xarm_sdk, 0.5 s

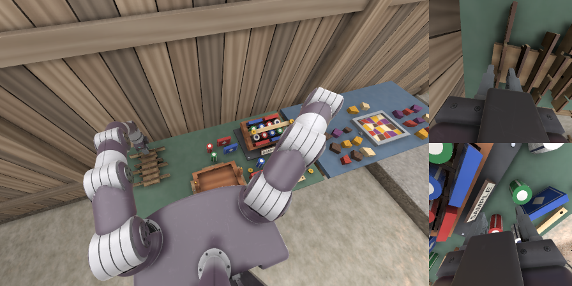R 312 -541 100, 0 0 -100, -72 -69 0, 57. L 582 238 55, -1 0 -100, -100 0 1, 26. Base. Camera 8 -23 904, 50 -16 -85, -31 -95 0
right.set_servo_cartesian([312.3, -540.5, 99.9, 179.9, -0.2, -46.4])
right.set_gripper_position(519)
left.set_servo_cartesian([582.0, 238.2, 54.8, 179.5, -0.2, -89.9])
left.set_gripper_position(237)
base.move(0.0, 0.0, 0.0)

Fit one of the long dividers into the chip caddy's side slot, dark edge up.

right.set_servo_cartesian([312.4, -540.5, 99.8, 179.9, -0.2, -46.4])
left.set_servo_cartesian([582.7, 238.1, 33.0, 179.9, 0.2, -89.9])
left.set_gripper_position(2)
